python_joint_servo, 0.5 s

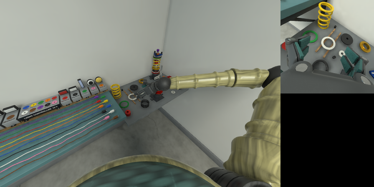R joints 113 60 59 129 61 29 39, 690 -124 848, 53 55 -64, 73 -69 1, 100. Torso joints 487. Base. Camera 132 -17 1342, 73 -14 -67, -19 -98 0
arm.servo_j([1.964, 1.046, 1.027, 2.246, 1.064, 0.515, 0.685])
arm.gripper.move(0.100)
torso.move(0.487)
base.move(0.000, 0.000, 0.000)

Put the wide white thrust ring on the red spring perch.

arm.servo_j([1.853, 0.896, 1.087, 2.111, 0.928, 0.511, 0.843])
base.move(0.000, 0.000, 0.001)
